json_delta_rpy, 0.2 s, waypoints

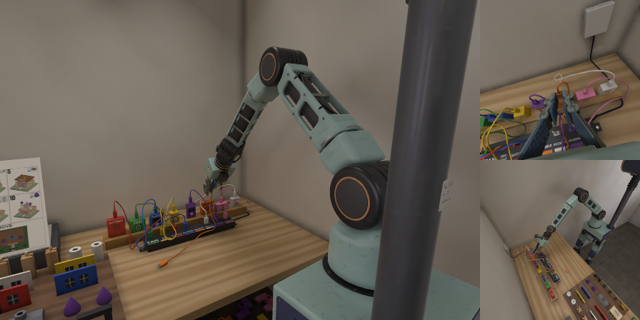R 759 -95 154, 68 -6 -73, -9 -100 -1, 12. Camera -192 448 518, 78 -58 -22, -59 -80 0

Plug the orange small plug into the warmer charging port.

{"arm": {"position": {"x": 8.2, "y": -0.1, "z": -11.0}, "rotation": {"roll": -1.0, "pitch": -1.8, "yaw": 1.5}, "grip": 0.00}}
